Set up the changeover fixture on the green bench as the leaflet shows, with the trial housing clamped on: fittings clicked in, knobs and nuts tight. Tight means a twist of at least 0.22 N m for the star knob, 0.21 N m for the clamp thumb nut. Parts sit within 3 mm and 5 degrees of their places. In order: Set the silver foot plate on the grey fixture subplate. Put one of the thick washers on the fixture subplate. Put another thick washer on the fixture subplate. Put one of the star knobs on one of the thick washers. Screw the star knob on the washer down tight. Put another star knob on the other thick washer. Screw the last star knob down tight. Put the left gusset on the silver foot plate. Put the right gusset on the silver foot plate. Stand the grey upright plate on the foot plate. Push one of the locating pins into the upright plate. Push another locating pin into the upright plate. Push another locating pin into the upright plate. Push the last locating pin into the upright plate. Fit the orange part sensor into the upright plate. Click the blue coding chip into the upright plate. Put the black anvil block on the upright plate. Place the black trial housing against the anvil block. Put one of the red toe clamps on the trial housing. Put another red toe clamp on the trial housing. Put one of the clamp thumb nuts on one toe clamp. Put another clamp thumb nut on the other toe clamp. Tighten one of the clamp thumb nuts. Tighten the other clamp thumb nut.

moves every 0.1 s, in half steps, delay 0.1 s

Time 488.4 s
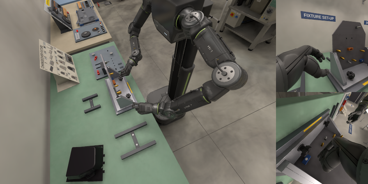C555 R447679417407533484519506402000t517537568i515538604m505537562r491534555l481532550e477649520 L482665343444562556583546532030t512482604i520439606m505439606r492466555l482467550e576596329

R533470526
R541462532
R540464531i499501501
R531472525
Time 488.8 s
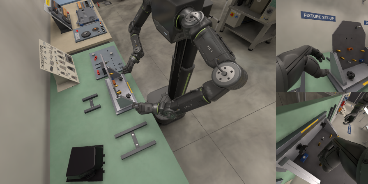C555 R452675421407533484519506402000t517537568i515539604m505537562r491533555l481532550e478648523 L482665343444562556583546532030t512482604i520439606m505439606r492466555l482467550e576596329

R520482517
hold
hold
hold
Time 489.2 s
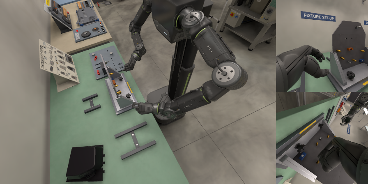C555 R455672423407533484519506402000t517537568i515539604m505537562r491534555l481532550e479648526 L482665343444562556583546532030t512482604i520439606m505439606r492466555l482467550e576596329

R500500503i500502501
Rt499500507i499513503m500501504r500500501
Rt497489527i497536503m499510521r500502513l500499505
Rt497466535i501557493m498539534r498521536l499507526
Rt497442520i504556483m498565525r497553539l495537537
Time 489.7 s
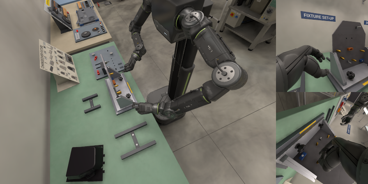C555 R455672423407533484519506402006t516533585i513562608m504541576r492534563l481531554e479648526 L482665343444562556583546532030t512482604i520439606m505439606r492466555l482467550e576596329

Rt497443497i503536483m499563506r498574517l491568518
Rt496463487i503517488l495563496
Rt499484490
Rt501494495r501509495
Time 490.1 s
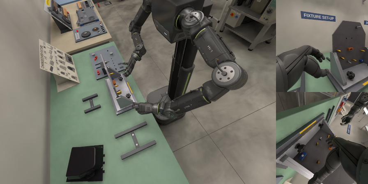C555 R455672423407533484519506402081t511473593i517609591m503608592r489606591l474597578e479648526 L482665343444562556583546532030t512482604i520439606m505439606r492466556l482467550e576596329

R501498506501500498500t502500500i501498502m500498502r500498503l502498503
R497498522502498494500t501509507i500492507m500492507r500490508l501497503
R492496543503498485500t500512508i500489509m500489509r500489508l501497503e481468538
R483494572506498475500t500508506i500495504m500497503r500497502l501500500e471442568
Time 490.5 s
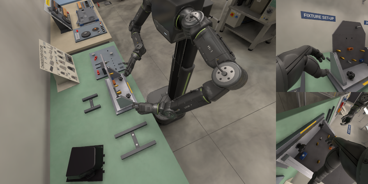C555 R455672425408535484520507402081t513474595i518605594m503605595r489603594l476599577e479647527 L482665343444562556583546532030t512482604i520439606m505439606r492466555l482467550e576596329

R476492596507496466500t500508503i500496501m500499499r500499501l500499502
R469490606509496460500t500493496i500497502m500498502r500498501l500499501
R461490603511496456500t500497498m500496503l500496503
R455488588512496455500
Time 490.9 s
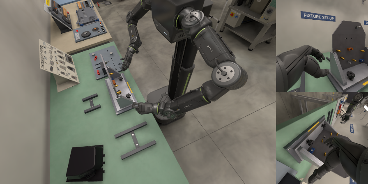C555 R451672439417553484523507403081t513478597i517599598m503601598r489600597l476597579e474636540 L482665344444562556583546532030t512482604i520439606m505439606r492466555l482467550e576596329

R447488571512496455500t500501501i500498501
R440488550511496454500t500503502m500499501
R432488533511496454500t500508504i500496502m500497501
R424486520511496454500t501523507i500487504m500492502
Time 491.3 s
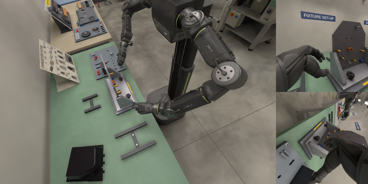C555 R443671450433573486528508404081t513480598i517597600m503598600r489598597l477593582e469619549 L482665344444562556583546532030t512482604i520439606m505439606r492466555l482467550e576596329

R421486510511498454500t500501500i500501500m501500500
R420484505511498454500l499503498
R420484502509498453500t499489496m500504499
R421486500509496453500
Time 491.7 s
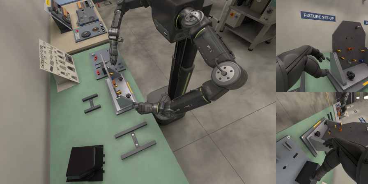C555 R430670452455589491532507405081t513485600i517596600m504597601r489598597l476594581e461608547 L482665344444562556583546532030t512482604i520439606m505439606r492466555l482467550e576596329

R421486500508496454500l500501499
R422488499510496455500
R424490500510496455500
R430506499509496460500
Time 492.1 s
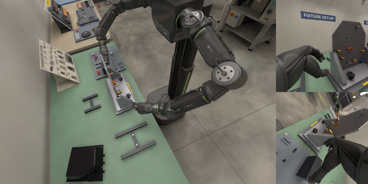C555 R417669452480598496535504407081t513482599i517597600m503597601r489598597l476594581e454606537 L482665344444562556583546532030t512482604i520439606m505439606r492466555l482467550e576596329

R441526500507496463500
R463544501505498476500
R482550502
R495538504502500497500
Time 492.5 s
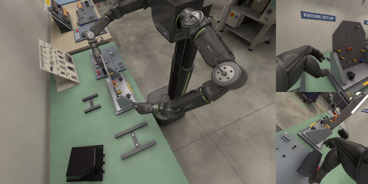C555 R408673452499600500538500407081t513482599i517597600m503597601r489598597l476594581e449610523 L482665343444562556583546532030t512482604i520439606m505439606r492466556l482467550e576596329

hold
hold
hold
hold
hold
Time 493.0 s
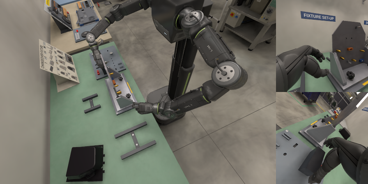C555 R407677452500600500538500407081t513482599i517597600m503597601r489598597l476594581e449612520 L482665343444562556583546532030t512482604i520439606m505439606r492466556l482467550e576596329

hold
hold
hold
R503498502
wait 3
R500510503
R499524502
R499536502
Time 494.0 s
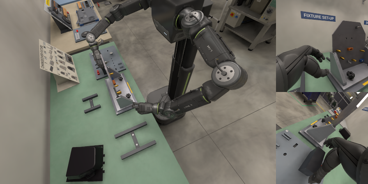C555 R408677452500600500538500407081t513482599i517597600m503597601r489598597l476594581e449612520 L482665343444562556583546532030t512482604i520439606m505439606r492466555l482467550e576596329

R498540503t500503502i500496503m500498502r500498502l500493505
R499538502t500505503i500493504m500495503r500496503l500491506
R500532503i500491504m500495503r500495503
R500520503i500491503m500494503r500494503e499504487
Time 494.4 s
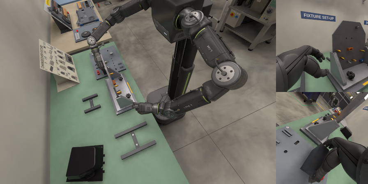C555 R407683452500600500538500407081t512484600i517594602m503596602r489597599l476589585e449616517 L482665343444562556583546532030t512482604i520439606m505439606r492466555l482467550e576596329

Rt500505502i500497501m500495502r500494502
R502504504500500500500t500503502i501500500m500495501r500495502
Rt500499500i500501500m500495501r500496501l500503498
Rm500495500r500494500
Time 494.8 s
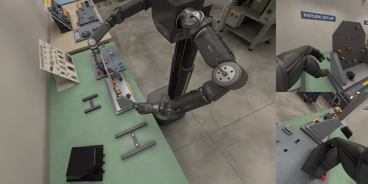C555 R407686452500600500538500407081t512486602i518591603m503589605r489590602l476585587e449616516 L483665343444562556583546532030t512482604i520439606m505439606r492466555l482467550e576596329

Rt501501500m500495500l500503498
Rt501505502i500495502m500501500l500503498
Rt501519506i500489504m500499501
Rt501533507i500484505m500495501r500496501
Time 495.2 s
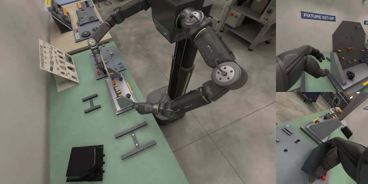C555 R407686452500600500538500407081t512483601i517593602m503585605r489585602l476589585e449616516 L482665343444562556583546532030t512482604i520439606m505439606r492466556l482467550e576596329

Rt501541505i500480505m500490500r500494501l500499500
Rt501539504i500479505
R502504501t501536503i500479505m500490500r501493501
Rm500489500r501492501
hold
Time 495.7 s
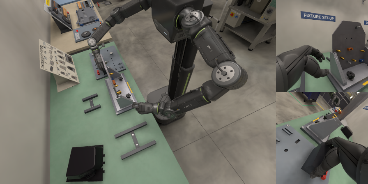C555 R407685453500600500538500407081t512491603i518591603m503586606r489585602l476589584e449616516 L482665343444562556583546532030t512482604i520439606m505439606r492466556l482467550e576596329

R502496501
R502482501
R502462501
R502438501
R517430504497500508500
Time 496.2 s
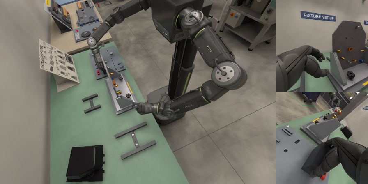C555 R407684452500600500538500407081t513491603i518591603m503585605r489585602l476589584e449615517 L482665343445562556583546532030t512482604i520439606m505439606r492466556l482467550e576596329

R543430506493500517500
R572446509489500526500t499532503r501491501
R596466510485500536500e540472609
R611484510482500539500e546476604
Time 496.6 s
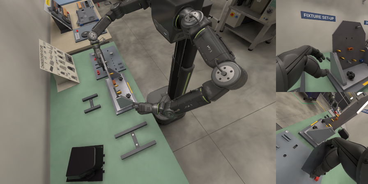C555 R411673453492600498538501407081t512491603i518591603m503585605r489585602l476589584e451610528 L482665343444562556583546532030t512482604i520439606m505439606r492466555l482467550e576596329

R616492509480500542500e550480592
R619496509480498542500e551486580
R620496507479498544500
R621496505480498542500
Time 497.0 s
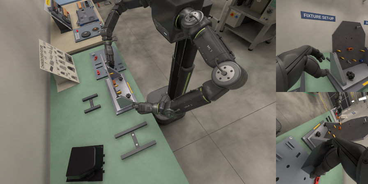C555 R428672454468594489537501407081t512490603i518590603m503585605r489585602l476589584e459606545 L482665344444562556583546532030t512482604i520439606m505439606r492466555l482467550e576596329

R619496501480498542500
R611492493479498544500
R598486479480498545500t498532503i498482505r502491501
R581478459479498547500
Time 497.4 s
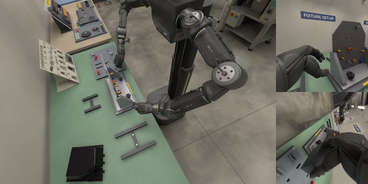C555 R447671454447582479537501407081t512490603i518590603m504585606r489585602l476589584e469610554 L482665344444562556583546532030t512482604i520439606m505439606r492466556l482467550e576596329

R566470439479498547500
R551462418479500547500
R539456400479500547500
R529450386479502547500
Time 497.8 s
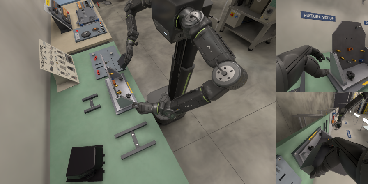C555 R458667445428563470538500408081t512490603i517592603m504585606r489584602l476589584e474623552 L482665344444562556583546532030t512482604i520439606m505439606r492466556l482467550e576596329

R524450380481500548500
R522450376482500546500t497532503
R522450376482500546500
R523450374482500546500e513566372
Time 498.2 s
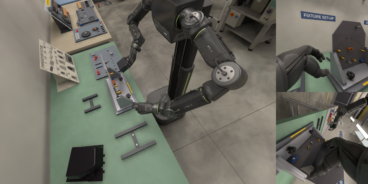C555 R462659425415539465538499407081t512490603i517592603m504585606r489584602l476589584e476641535 L482665343445562556583546532030t512482604i520439606m505439606r492466556l482467550e576596329

R523450374481500548500e514554370
R512454383483498544500
R494462398486498537500
R475472421491498526500t496531503i500480505
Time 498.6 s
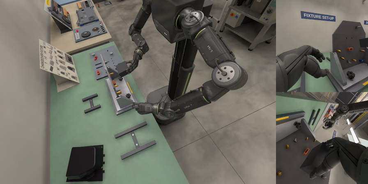C555 R465650404408512463537499407081t512490603i517592603m504585606r490584602l476589584e479651514 L482665343444562556583546532030t512482604i520439606m505439606r492466555l482467550e576596329

R462482446
R463490469497498508500
R475496487
hold
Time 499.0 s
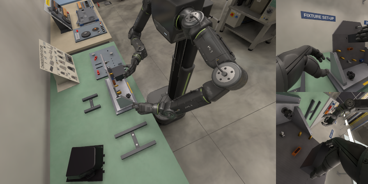C555 R460646393407501463537499407081t512490603i518591603m504585606r490584602l476589584e478652504 L482665343444562556583546532030t512482604i520439606m505439606r492466555l482467550e576596329

hold
hold
hold
hold
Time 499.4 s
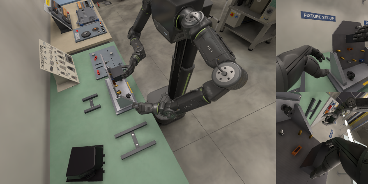C555 R458646392407500462538499407081t511490603i518591603m504585606r490583602l476589584e477651504 L482665343444562556583546532030t512482604i520439606m505439606r492466556l482467550e576596329

Rt498530503m498488501r502499501
Rr502500500
Ri498482504r502498501
Rr502495501
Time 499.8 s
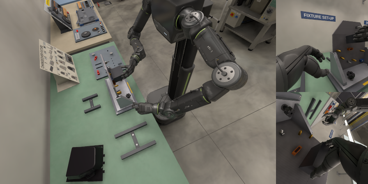C555 R458646392407500462538499407081t511490603i519591603m504585606r490582603l476589584e477651504 L482665343444562556583546532030t512482604i520439606m505439606r492466555l482467550e576596329

hold
R500496503499500502500
R499496502497500508500
R497498500492498514500
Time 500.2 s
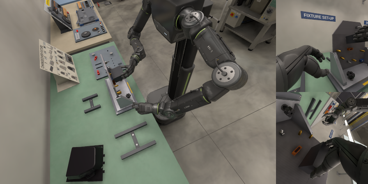C555 R458646392407500462538499407081t511490603i518590604m504585606r490581603l476589584e477651504 L482665343444562556583546532030t512482604i520439606m505439606r492466556l482467550e576596329

R496498499490498517500t499530503r502497500
R496500499489498519500
R496500499
R496498499
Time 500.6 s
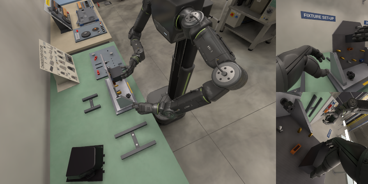C555 R457646392408491461539498408081t512491603i518590604m504585606r490581603l476589584e479652504 L482665343444562556583546532030t512482604i520439606m505439606r492466556l482467550e576596329

Rt499529503r502496500
R496496502
hold
R497498500
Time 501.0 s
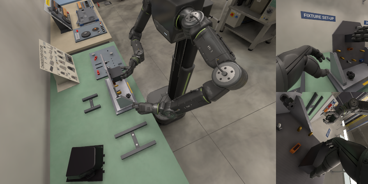C555 R457646391409488461539498408081t512490603i518590604m504585606r490581603l476589584e479653504 L483665343444562556583546532030t512482604i520439606m505439606r492466555l482467550e576596329

hold
R496500499
R494500501m497488500r502498500
R493498503
hold
R491496499
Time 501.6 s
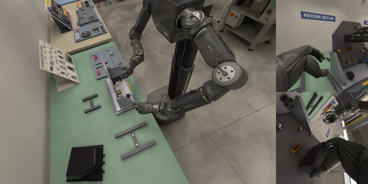C555 R457646391409488461539498408081t512490603i518590604m504585606r489581603l476589584e479653504 L483665343444562556583546532030t512482604i520439606m505439606r492466556l482467550e576596329

hold
R491498499499500502500
hold
hold
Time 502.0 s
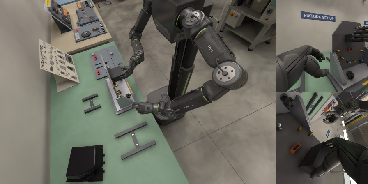C555 R457646391409487461539498408081t512490603i518590604m503585606r489581603l476589584e479653504 L483665344444562556583546532030t512482604i520439606m505439606r492466556l482467550e576596329

hold
Rt498529503i499484504r503498501
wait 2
R498498503r503496500
R502498504
R504498505499500504500
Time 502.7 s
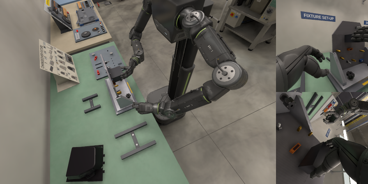C555 R457646391409487461539498408081t512491603i518590603m503585606r490581603l476589584e479653504 L483665343444562556583546532030t512482604i520439606m505439606r492466555l482467550e576596329

R502498504500500507500
R500496503500500507500
R496496502
hold
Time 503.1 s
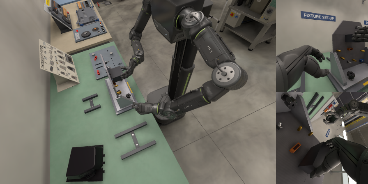C555 R457646391409485461539499408081t512490603i518590603m503585606r490581603l476589584e480653504 L482665343444562556583546532030t512482604i520439606m505439606r492466555l482467550e576596329

R496494502
R496496499
R496498499
R494500501
R493498503
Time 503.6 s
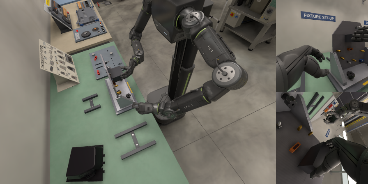C555 R457646391409484461539499408081t512490603i518590603m503585606r490581603l476589584e479653504 L483665343444562556583546532030t512482604i520439606m505439606r492466555l482467550e576596329

R494498501
R499496502
R502496501
hold
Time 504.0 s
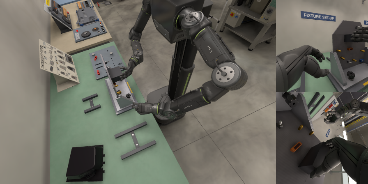C555 R455646391409484461539499408081t512490603i518590604m503585606r490581603l476589584e479653504 L482665343445562556583546532030t512482604i520439606m505439606r492466556l482467550e576596329

hold
R500498503
hold
Rm499488500r502496501
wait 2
R494496501t499544500i498475504m500483500r502495501l500500501
R490496497t499549499i498473504m500482500r502494501
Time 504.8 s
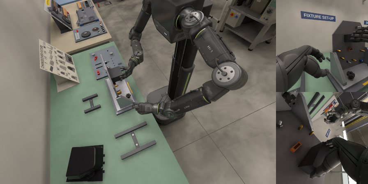C555 R456646391409484461539499408081t512490603i518590604m503585606r490581603l476589584e479653504 L482665343444562556583546532030t512482604i520439606m505439606r492466555l482467550e576596329

R482498494t499549498m499481500
R474498491t499549498i499474504l500497502e485490490
R470498491e484490488
R466498488t504556495i499471504m500486499r500497500
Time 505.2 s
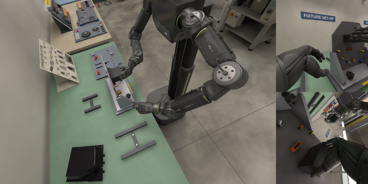C555 R455646391409484461540499408081t511491603i518588604m503584606r490581604l476588585e479652503 L483665344444562556583546532030t512482604i520439606m505439606r492466555l482467550e576596329

R465498490l500498501
R468498490
R475498490
R483498493r501496500l500501499
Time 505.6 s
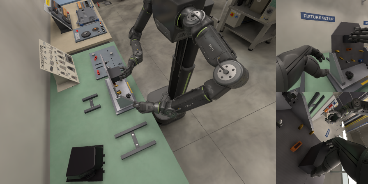C555 R455646391409484461540499408081t512493604i518591603m504586606r489581603l476585587e478652503 L484664344444562555583546532030t512482604i520439606m505439606r492466556l482467550e576596329

R491498496
R500498500
R506498502r501498500l500503498
R510498503
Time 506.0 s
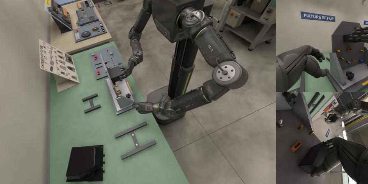C555 R455646391409484461540499408081t512493604i518591603m504586606r489580603l476586586e478652503 L483665344444562556583546532030t512482604i520439606m505439606r492466556l482467550e575596329

R510498503r501500500l500502499
hold
R508498503
Rr501498500
